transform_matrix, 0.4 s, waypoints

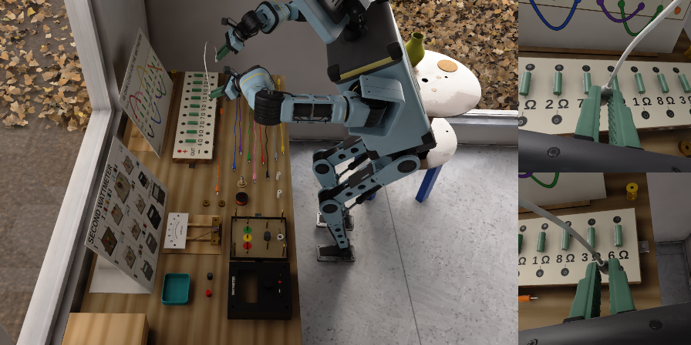R 619 -261 149, 65 14 -74, 21 -98 0, 10. L 618 -15 141, 81 -15 -57, -19 -98 0, 10. Base. Camera 423 1550 1420, 0 -67 -74, -100 -4 4
right matrix: 0.728 0.205 0.654 0.619 0.151 -0.979 0.139 -0.261 0.669 -0.002 -0.744 0.149; gripper: 0.010
left matrix: 0.562 -0.189 0.805 0.618 -0.109 -0.982 -0.154 -0.015 0.820 -0.001 -0.572 0.141; gripper: 0.010
base: 0.000 0.000 0.000

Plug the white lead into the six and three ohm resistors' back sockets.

right matrix: 0.728 0.205 0.654 0.619 0.151 -0.979 0.138 -0.261 0.668 -0.002 -0.744 0.149; gripper: 0.000
left matrix: 0.562 -0.189 0.805 0.618 -0.109 -0.982 -0.155 -0.015 0.820 -0.001 -0.572 0.141; gripper: 0.000
base: 0.000 -0.032 -0.003
